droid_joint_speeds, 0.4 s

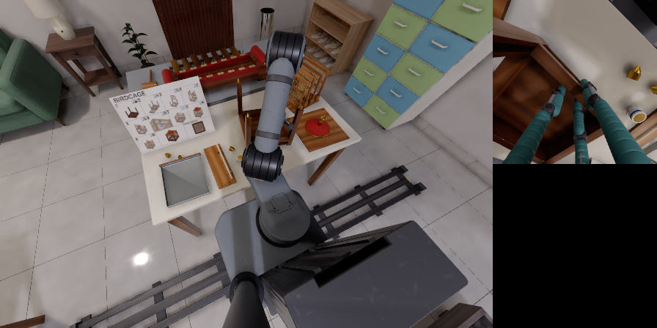R joints 2 36 42 119 -5 23 -123, 475 -206 52, 0 1 -100, -98 22 0, 36. Torso joints 706. Base. Camera 1 142 803, 45 -20 -87, -41 -91 0

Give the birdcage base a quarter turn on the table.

[0.23, -0.09, 0.01, -0.03, 0.03, 0.03, -0.71, 0.79, 0.000, 0.000, 0.000, 0.000]
